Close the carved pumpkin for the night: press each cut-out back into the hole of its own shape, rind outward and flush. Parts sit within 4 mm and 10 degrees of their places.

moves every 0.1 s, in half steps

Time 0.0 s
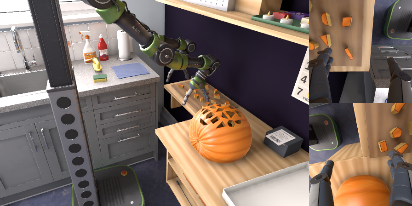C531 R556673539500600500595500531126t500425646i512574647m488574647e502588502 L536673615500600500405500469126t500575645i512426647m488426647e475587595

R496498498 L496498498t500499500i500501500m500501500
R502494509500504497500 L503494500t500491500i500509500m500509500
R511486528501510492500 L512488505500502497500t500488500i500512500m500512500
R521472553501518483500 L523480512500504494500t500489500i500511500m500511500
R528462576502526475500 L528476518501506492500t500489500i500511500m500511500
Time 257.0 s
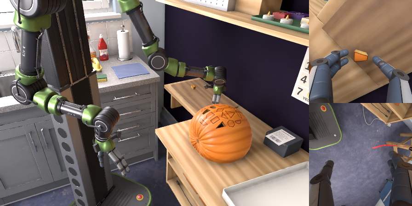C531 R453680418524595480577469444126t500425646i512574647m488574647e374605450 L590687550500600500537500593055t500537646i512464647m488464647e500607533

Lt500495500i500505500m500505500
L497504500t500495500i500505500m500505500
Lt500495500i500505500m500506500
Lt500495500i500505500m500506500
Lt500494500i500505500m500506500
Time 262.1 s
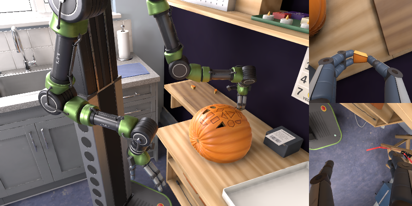C531 R488680401524595480577469444126t500425646i512574647m488574647e409605432 L617676529503600501516498599029t500523645i512477647m488477647e526610514

L491492492496492495500
L480484483492482491500
L465472472486468483500
L455460462481458477500
L448440455474446472500
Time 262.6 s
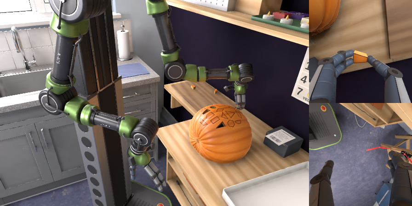C531 R488680401524595480577469444126t500425646i512574647m488574647e409605432 L613672524513599495500505600029t500523645i512477647m488477647e519612514

L448424448468436469500
L451412442463430469500
L451408439459426467500t500492498m500508497
L444410440457426465500
L431414440456426467500
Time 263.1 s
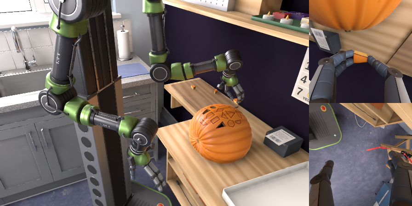C531 R488680401524595480577469444126t500425646i512574647m488574647e409605432 L602653512543589484456536582029t500523645i512477647m488478646e502614515

L419418435455428465500
L412420430452430468500
L416424422451434473500
L425430414451438479500
L432442405451444489500
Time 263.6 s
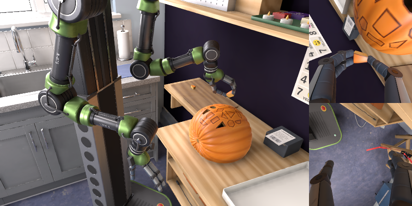C531 R488680401524595480577469444126t500425646i512574647m488574647e409605432 L585636496570570487436570533029t500523645i512477647m488478646e480612521

L433456399452446499500
L417478405454448513500
L396500421455450525500
L379516448462454532500
L375524473469458534500
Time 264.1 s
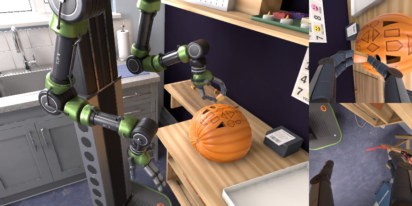C531 R488680401524595480577469444126t500425646i512574647m488574647e409605432 L566631477568573493427566482029t500523645i512477647m488478646e476610532

L383524495477464535500
L402522505483472530500
L443526507490482522500
L481530503
L504526499
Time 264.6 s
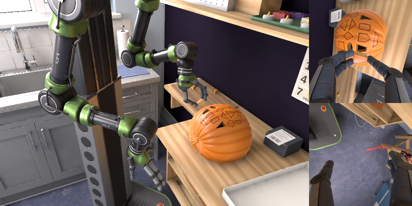C531 R488680401524595480577469444126t500425646i512574647m488574647e409605432 L547637477554584496422548460029t500523645i512477647m488478646e469606541

L507516499
L504508499
hold
hold
hold
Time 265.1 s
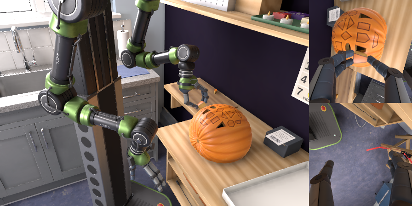C531 R488680401524595480577469444126t500425646i512574647m488574647e409605432 L548639477553585496422547460029t500523645i512477647m488478646e469606540

hold
hold
L502500499
hold
L503500500
hold
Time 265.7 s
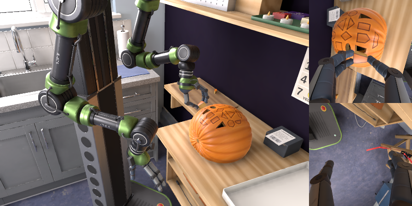C531 R488680401524595480577469444126t500425646i512574647m488574647e409605432 L549639477553585496421547460029t500523645i512477647m488478646e469606540

hold
hold
L509512498497500500500
L517522496496502501500
L520526496
L516524497
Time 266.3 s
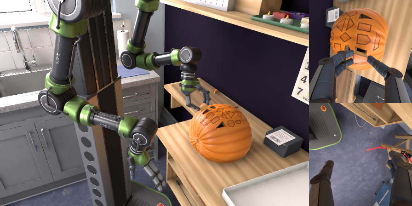C531 R488680401524595480577469444126t500425646i512574647m488574647e409605432 L551642476553585494421546460029t500523645i512477647m488478646e469607537

L509516498
hold
hold
hold
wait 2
L501502502
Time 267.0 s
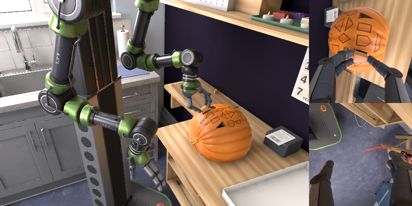C531 R488680401524595480577469444126t500425646i512574647m488574647e409605432 L552644476553585494421546460029t500523645i512477647m488478646e469607537

L501504502
L503508500
L503510500
L506512500
L507512499
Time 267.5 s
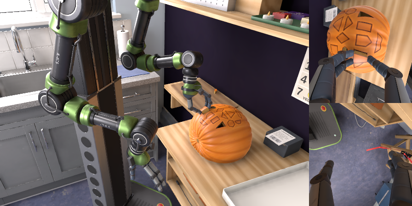C531 R488680401524595480577469444126t500425646i512574647m488574647e409605432 L553647476553585494421546460029t500523645i512477647m488478646e469607536

L507510499
L506506500
hold
hold
L500500500i500507498m500507499
hold
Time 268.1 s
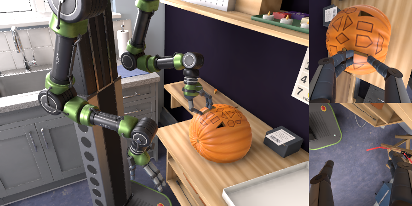C531 R488680401524595480577469444126t500425646i512574647m488574647e409605432 L554648476553585494421546460029t500523645i512477647m488478646e469607536

hold
Lt500496499i500504499m500504499
Lt500501500i500501500m500500499
Lt500502500i500498500m500499500
Lt500502500i500497500m500497500
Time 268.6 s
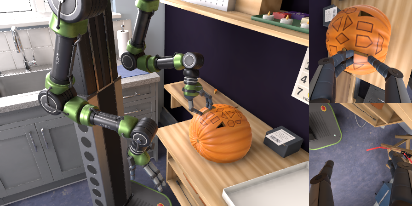C531 R488680401524595480577469444126t500425646i512574647m488574647e409605432 L554648476553585494421546460032t500525646i512476647m488477647e469607536

Lt500503500i500496500m500496500
Lt500504500i500496500m500496500
hold
Lm500498500
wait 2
L496494501
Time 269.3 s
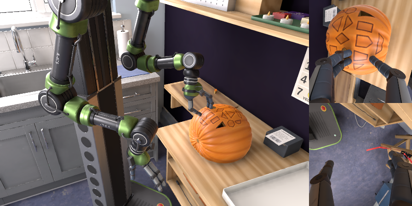C531 R488680401524595480577469444126t500425646i512574647m488574647e409605432 L554648476553585494421546460041t500530646i512472647m488472647e469607536

L490486501
L501474507
L526464518
L542470522
L539490514
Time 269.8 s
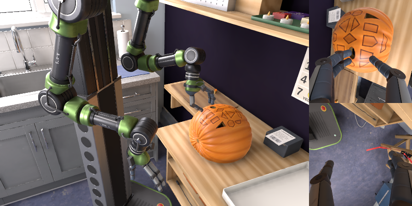C531 R488680401524595480577469444126t500425646i512574647m488574647e409605432 L557642479553585493421546460041t500530646i512472647m488472647e470608532

L524510506
L513516500
L506512500
hold
hold
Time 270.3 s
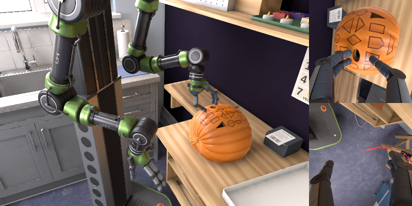C531 R488680401524595480577469444126t500425646i512574647m488574647e409605432 L560644479552585493421546460041t500529645i512472647m488472647e471609530

hold
hold
L491486502t500510500i500492500m500492500
L485468507503498497500t500511500
L494456534511496491500t500508500
L513460565518492484500t500502500
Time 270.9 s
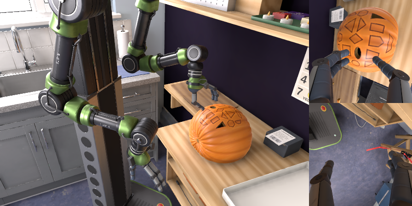C531 R488680401524595480577469444126t500425646i512574647m488574647e409605432 L559640481554584496422548460057t500539645i512465647m488465647e470609531

L540476597527490480500t500499500
L563494614534490481500
L577522618535492489500
L583548613533496498500
L577568613529500507500
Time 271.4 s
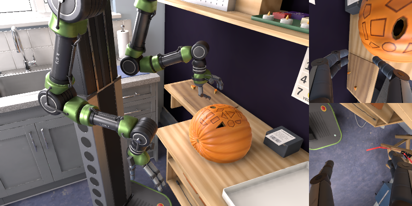C531 R488680401524595480577469444126t500425646i512574647m488574647e409605432 L572640505562577517430564469057t500538645i512464647m488464647e470610523

L566578617524502513500
L544580626517504517500
L523576632512506521500
L500566639508508522500
L486554644507508520500
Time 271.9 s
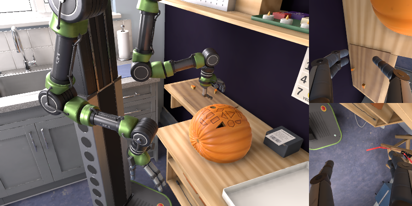C531 R488680401524595480577469444126t500425646i512574647m488574647e409605432 L581657532553582524421557480057t500538645i512464647m488464647e480613513

L475542647506510519500
L471532651506512516500
L476522654506514513500
L485518655506514513500
L496516656507516515500
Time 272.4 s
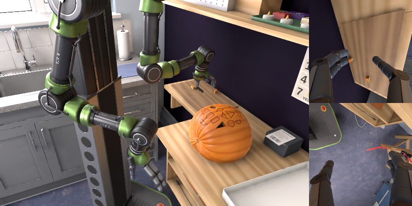C531 R488680401524595480577469444126t500425646i512574647m488574647e409605432 L576664565545586522413548489057t500538645i512464647m488464647e492614511

L503516658507516518500
L507518657504514520500
L506520652501510523500
L500522639495506525500
L493522621492502528500
